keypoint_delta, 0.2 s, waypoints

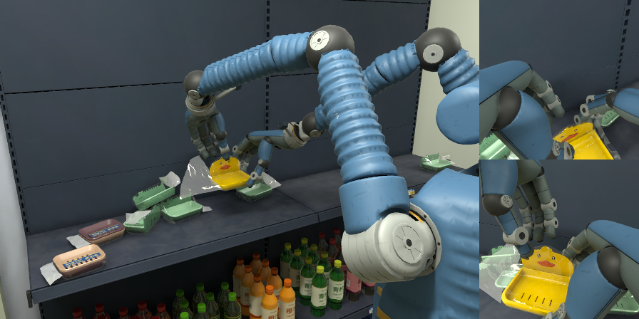R 5 462 1341, -53 84 -9, -49 -22 84, 97, tips 26 14 198, 37 137 200, 7 136 199, -22 131 194. L -72 380 1342, 31 94 14, 40 0 -92, 54, tips 27 -34 198, 36 -116 199, 7 -110 199, -22 -109 193. Camera 638, 0 29 96, 100 1 0

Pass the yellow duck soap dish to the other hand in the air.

R520502519493497513507504488t503530497i500480499m500492499r500500500 L451495457520501467478500542t499525500i500475500m500476501r500475502
